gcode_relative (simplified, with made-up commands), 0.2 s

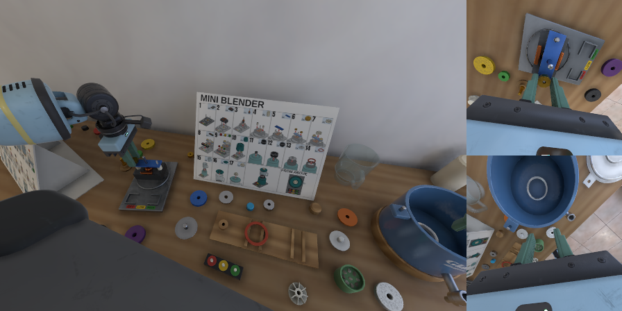R 463 -336 215, 1 1 -100, -50 -87 -1, 38. L 429 472 110, 0 0 -100, -93 -37 0, 25. Base. Head 22 48. Camera 193 30 554, 62 25 -74, 37 -93 0

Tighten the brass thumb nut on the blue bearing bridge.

T2 G91 G1 X0.0 Y0.0 Z0.0 A0.0 B0.0 C-0.3 S18.2
